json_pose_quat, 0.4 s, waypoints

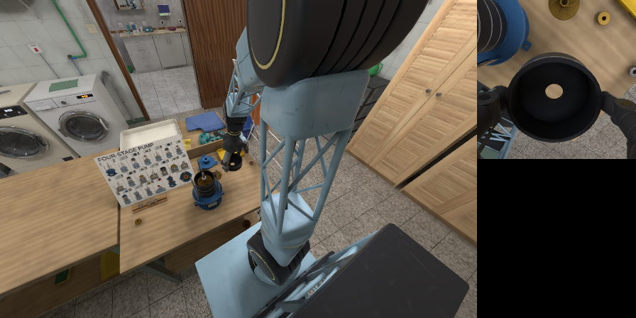R 492 -94 1035, 5 3 -100, 51 -86 0, 94, tips 0 -62 176, 30 99 175, 0 55 178, -30 99 175. Base. Camera 9 162 1632, 58 -35 -73, -51 -86 0
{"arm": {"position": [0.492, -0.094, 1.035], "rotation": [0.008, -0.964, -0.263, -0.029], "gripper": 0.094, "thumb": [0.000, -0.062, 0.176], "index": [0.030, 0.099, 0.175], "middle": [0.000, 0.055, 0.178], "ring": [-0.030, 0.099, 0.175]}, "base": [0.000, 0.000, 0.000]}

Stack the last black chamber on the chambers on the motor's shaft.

{"arm": {"position": [0.489, -0.002, 1.124], "rotation": [0.002, -0.997, -0.066, -0.027], "gripper": 0.079, "thumb": [0.000, -0.052, 0.176], "middle": [0.000, 0.037, 0.176]}}
